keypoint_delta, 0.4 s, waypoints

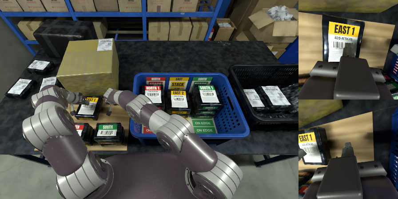R -231 791 517, -14 92 37, 99 15 1, 0. L -424 791 518, 20 91 36, 98 -16 -12, 0. Base. Head 0 55. Camera 898, 0 82 57, 100 0 0

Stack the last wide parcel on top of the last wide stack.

R502500500 L502499500499501499499501499 B500510500
